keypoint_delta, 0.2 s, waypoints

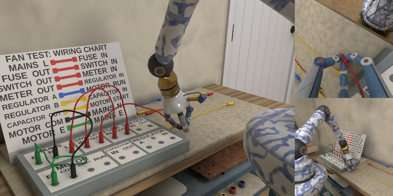R 123 413 876, 34 90 27, -69 43 -58, 9, tips 0 -12 145, 12 6 146, -11 5 145. Base. Camera 461, 0 34 94, 100 0 0

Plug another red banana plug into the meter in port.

R502486503487510488499500498t500508496i486493492m513494492 B500500500
